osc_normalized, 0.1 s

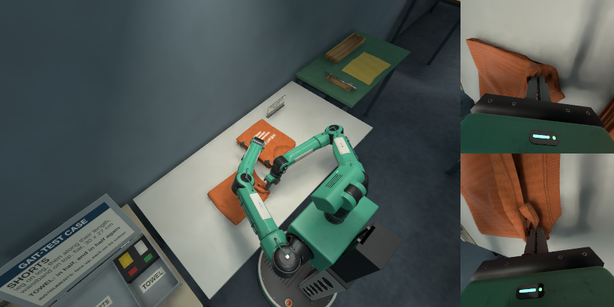R 440 -73 840, -1 50 -87, -4 -87 -50, 2. L 637 -76 843, 1 50 -86, -4 -86 -50, 3. Base. Camera 47 514 2240, 44 -36 -82, -67 -74 -4

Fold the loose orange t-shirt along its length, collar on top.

[0.000, 0.000, 0.000, 0.000, 0.000, 0.000, 0.72, 0.000, 0.000, 0.000, 0.000, 0.000, 0.000, 0.70, 0.000, 0.000, 0.000]
